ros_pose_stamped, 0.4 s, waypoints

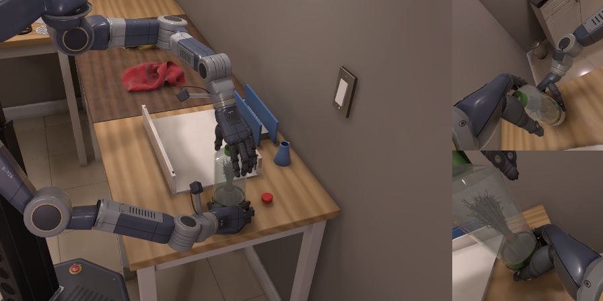R 566 174 40, -35 79 -49, 91 41 0, 90, tips 15 -4 125, 21 103 125, 4 101 125, -13 98 122, -27 96 107. L 557 180 195, 0 1 -100, -78 62 0, 96, tips 16 13 123, 21 -106 124, 4 -106 125, -13 -107 121, -28 -104 102. Base. Camera 887 -700 939, -29 74 -61, 92 39 4
right_pose: {position: {x: 0.5657, y: 0.1738, z: 0.0396}, orientation: {x: -0.471, y: -0.725, z: -0.274, w: 0.422}}
right_gripper: {position: 0.0904}
right_thumb: {thumb_x: 0.0150, thumb_y: -0.0037, thumb_z: 0.1249}
right_index: {index_x: 0.0207, index_y: 0.1028, index_z: 0.1252}
right_middle: {middle_x: 0.0043, middle_y: 0.1008, middle_z: 0.1254}
right_ring: {ring_x: -0.0126, ring_y: 0.0979, ring_z: 0.1220}
right_little: {little_x: -0.0272, little_y: 0.0958, little_z: 0.1066}
left_pose: {position: {x: 0.5568, y: 0.1799, z: 0.1951}, orientation: {x: -0.434, y: 0.901, z: 0.003, w: 0.003}}
left_gripper: {position: 0.0960}
left_thumb: {thumb_x: 0.0157, thumb_y: 0.0127, thumb_z: 0.1229}
left_index: {index_x: 0.0209, index_y: -0.1058, index_z: 0.1242}
left_middle: {middle_x: 0.0040, middle_y: -0.1061, middle_z: 0.1251}
left_ring: {ring_x: -0.0128, ring_y: -0.1069, ring_z: 0.1214}
left_little: {little_x: -0.0282, little_y: -0.1041, little_z: 0.1024}
base: {forward: 0.0000, left: 0.0000, turn_left: 0.000}

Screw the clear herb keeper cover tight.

right_pose: {position: {x: 0.5656, y: 0.1739, z: 0.0394}, orientation: {x: -0.471, y: -0.725, z: -0.274, w: 0.421}}
right_gripper: {position: 0.0750}
right_thumb: {thumb_x: 0.0151, thumb_y: 0.0503, thumb_z: 0.1189}
right_index: {index_x: 0.0217, index_y: 0.0808, index_z: 0.1292}
right_middle: {middle_x: 0.0043, middle_y: 0.0788, middle_z: 0.1254}
right_ring: {ring_x: -0.0116, ring_y: 0.0889, ring_z: 0.1230}
right_little: {little_x: -0.0281, little_y: 0.0966, little_z: 0.1062}
left_pose: {position: {x: 0.5619, y: 0.1761, z: 0.1950}, orientation: {x: -0.744, y: 0.669, z: 0.007, w: 0.005}}
left_thumb: {thumb_x: 0.0147, thumb_y: 0.0097, thumb_z: 0.1239}
left_index: {index_x: 0.0209, index_y: -0.1038, index_z: 0.1252}
left_middle: {middle_x: 0.0040, middle_y: -0.1031, middle_z: 0.1251}
left_ring: {ring_x: -0.0127, ring_y: -0.1039, ring_z: 0.1214}
left_little: {little_x: -0.0282, little_y: -0.1021, little_z: 0.1034}
base: {forward: 0.0000, left: 0.0001, turn_left: 0.000}
